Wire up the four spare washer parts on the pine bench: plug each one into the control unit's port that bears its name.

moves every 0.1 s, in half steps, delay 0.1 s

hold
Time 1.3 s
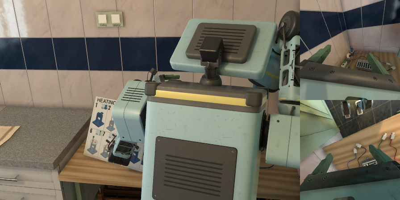C523 R593686559500600500408500538110e616562535 L532648649598507519515541410110e460698585

Re507502501
Re521506502
Re529510503
hold
hold
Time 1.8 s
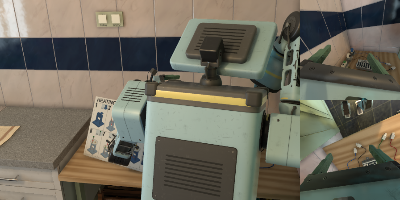C523 R593686559500600500408500538110e620563535 L532648649598507519515540410110e460698585

hold
hold
hold
hold
B500502501
B500506503
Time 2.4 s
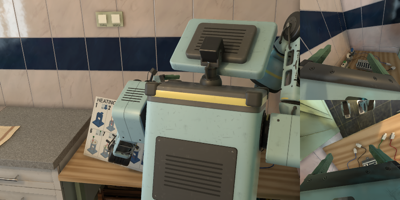C523 R593686559500600500408500538110e620563535 L532648649598507520515541410110e460698585

B499511505
B498515507
B498519510
B498523512
B498527513
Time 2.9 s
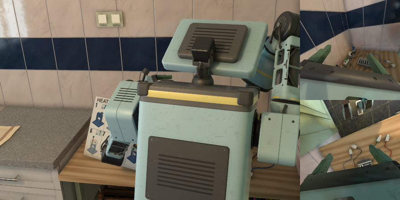C523 R583686564500600500406500535110e610563540 L519648651597507523518541410110e449698585

B498531514
B497533516
B497535518
B496536518
B496537518
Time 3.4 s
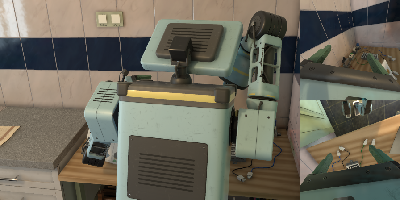C523 R565686571500600500405500530110e595563548 L496648655596507528523541411110e432698585

B496538519
B497538519
B497537518
B497536517
B497534517
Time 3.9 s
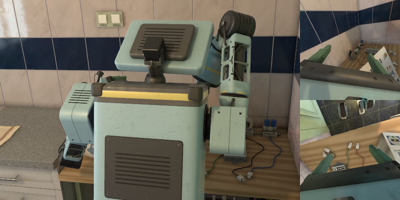C523 R541686578500600500403500524110e573563557 L466648657594507534529541413110e407698583

B497531516
B497529514
B498526512
B498522511
B498517509
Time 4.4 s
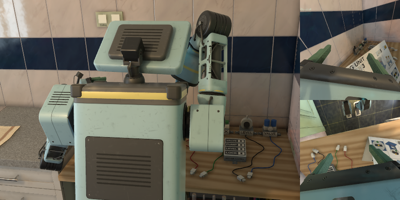C523 R520686583500600500402500518110e551563565 L441648658592507540534540415110e385698580

B499513507
B500509504
hold
hold
hold
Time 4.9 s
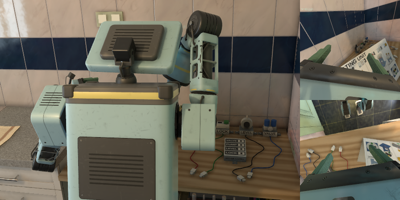C523 R515686584500600500401500517110e547563566 L435648658591507541535540415110e380698579

hold
hold
hold
hold
hold
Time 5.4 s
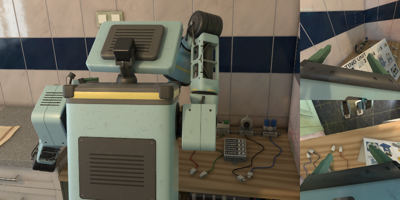C523 R516686584500600500401500517110e547563566 L436648658591507541535541415110e380698579

R516504500498502496460e509504505
R533508501498506490460e525512511
R559514505497512485460e563528522
R584518506497518479460e599548528
R603522508499524476471e623566525
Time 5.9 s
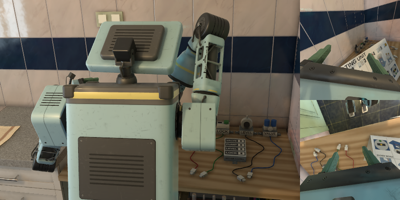C523 R527689584511599497404511524057e560569570 L435648658591507541535541415110e380698579

R610524509502526473500e628580516
R610526509505528475500e629588499
R607526509511530478500e626590481
R606526508515532482500e615592463
R603526508519532484500e603588449
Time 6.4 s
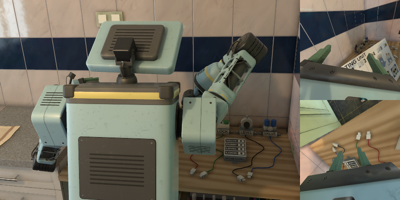C523 R556696586529596498417527550042e594592568 L436648658591507541535541415110e380698579

R599526507521530484500e593588440
R593526508524526484500e580586436
R584524508527524483500e563576438
R578518510528524482500e546570445 Le499504504
R568514510524524481500e533568457
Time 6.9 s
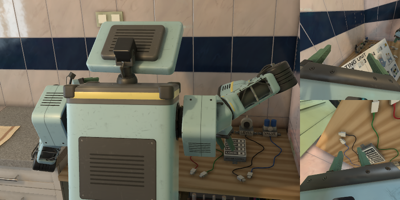C523 R578702588542590508434524572042e611609554 L436649658591507541535540415110e380698579

R561508512523526482500e524554465
R552510510520530486500e514550478
R543510508517532486500e510548488
R536504507515534489500e506538492
R531508503512534492500e504536495
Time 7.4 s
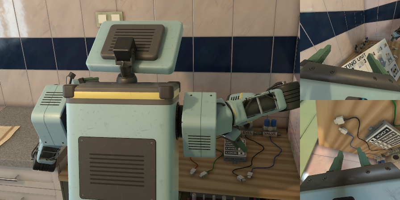C523 R593705591558581509463516591042e617627546 L436648658591507541535541415110e380698579

R526504503512536495500
R520506501510538498500
R514506502510538501500
R511506499510536501500
R508506499510536501500
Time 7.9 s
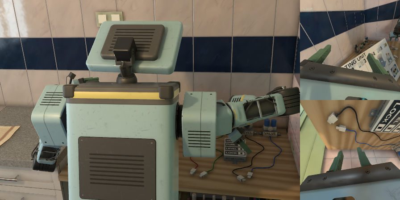C523 R598706591561579498493508599042e617630546 L436648658591507541535541415110e380698579

R507506498509538502500
R506506500509538502500
R503506500510538503500
R502506501510536503500
R501504498512536502500
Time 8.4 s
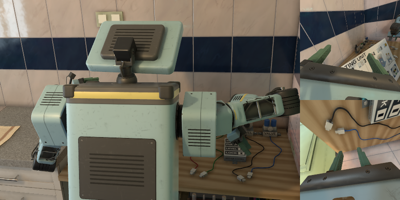C523 R599708591556581484528499596042e617631548 L436648658591507541535541415110e380698579

R501504498512536502500
R501504498512538502500e499496504
R503504500512538502500
R503502500510536501500
R503502497510536501500
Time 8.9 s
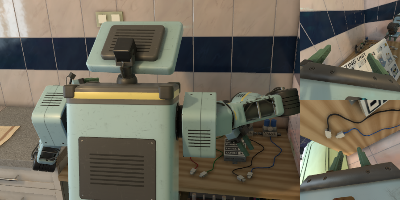C523 R600709591547584474562490578042e617632549 L436648658591507541535541415110e380698579

R503506497510538501500
R504506498510538501500
R504504498510538501500
R504506498510538501500
R504508498507538501500
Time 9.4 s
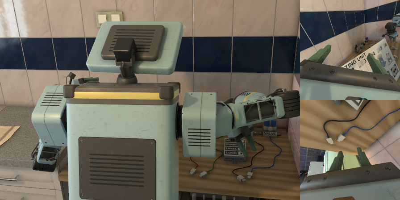C523 R601710590537587467583484553042e617633547 L436648658591507541535541415110e380698579

R505510497506538502500
R504510498506538502500
R504512498503538503500
R504516498502538504500
R501516498500538506500
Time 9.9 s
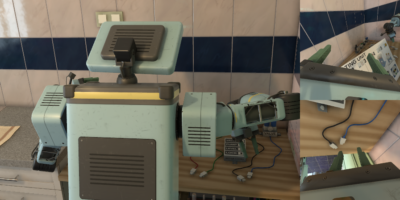C523 R602713589523589460597484520042e618634546 L436648658591507541535541415110e380698579

R501518498499538507500e499502502
R501518498498536509500
R501520498498536509500
R500522500497536510500
R500520500495536512500
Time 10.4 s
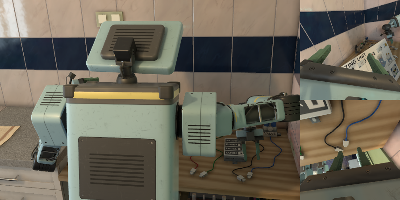C523 R602719589499589454598492482042e617637546 L436648658591507541535540415110e380698579

R499520502495534512500
R499518502497530510500
R499514502498522509500
R499510502499514507500
hold
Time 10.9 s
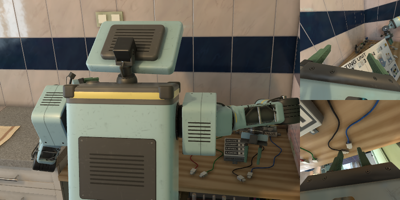C523 R602723589480587454591500459042e617640546 L436648658591507541535541415110e380698579

hold
hold
R500506494500500500489
R498514490
R496526486
R493534484500502500500
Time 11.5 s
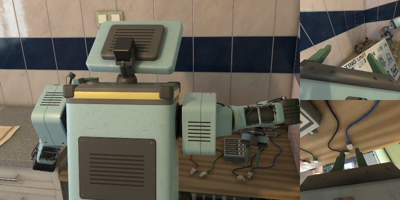C523 R602724588479587454591500459031e617640546 L436648658591507541535541415110e380698579

R493536484
R495534488
R496524492
R498516496
hold
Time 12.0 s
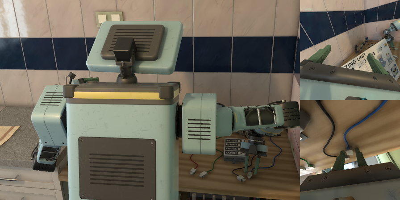C523 R600733585479587455591500458031e617643545 L436648658591507541535541415110e380698579

hold
R500500500500500500469
hold
hold
hold
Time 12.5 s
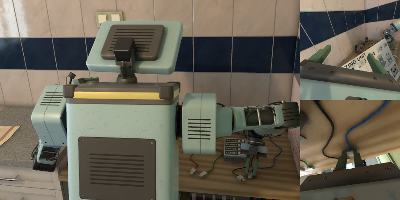C523 R600734584479586454591500458020e617643546 L436648658591507541535541415110e380698579

R499498502
R499488502
R500478500
R501474498
R500476500
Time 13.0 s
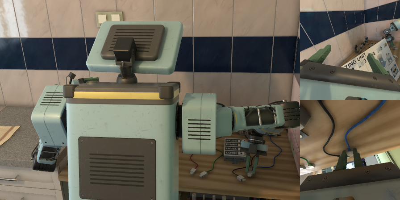C523 R600731584479587455591500458019e617642545 L436648658591507541535541415110e380698579

R500486500
hold
hold
R500496503501502496500
R501492508504506493500
R500486516507510485500e503486497
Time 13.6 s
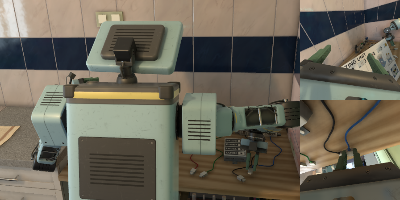C523 R600728585480587455590499457019e618641543 L436648658591507541535541415110e380698579

R500480521510514479500e504480495
R501476530512518476500
R501476533513520475500
R503474537515520473500
R502476541514518470500
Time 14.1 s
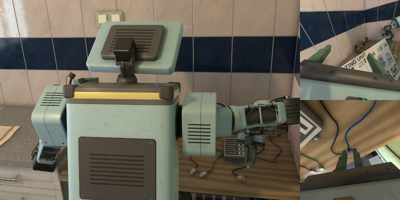C523 R600722592493594467581486443019e619636542 L436648658591507541535541415110e380698579

R500480544513518472500
R500480547513520472500
R500482547515520473500
R501482548516520472500
R500484550514520470500
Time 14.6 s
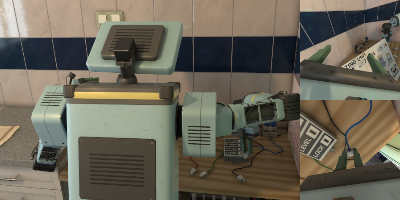C523 R601717603511597478566476429019e617635547 L436648658591507541535541415110e380698579

R499486551513520472500
R500490552513520472500
R500490552513520472500e476492548
R502492551515520473500e472494552
R500494552516518472500
